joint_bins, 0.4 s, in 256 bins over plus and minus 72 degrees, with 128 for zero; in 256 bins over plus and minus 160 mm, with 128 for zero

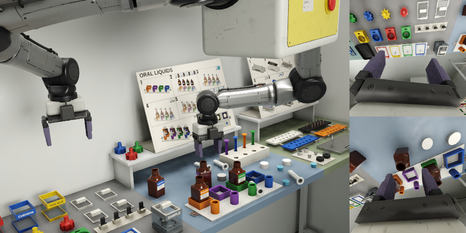R joints 5 33 -38 103 29 -85 67, 354 -234 988, 0 0 -100, -48 -88 -1, 60. L joints 80 46 -110 105 74 -66 36, 472 231 1159, 1 0 -100, -47 -88 0, 94. Torso joints 677. Base. Camera -389 795 1486, 63 -73 -28, -77 -64 -5

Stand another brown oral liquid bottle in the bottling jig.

131 123 128 121 127 128 130 162 128 128 128 128 128 128 128 255 128 128 128 128
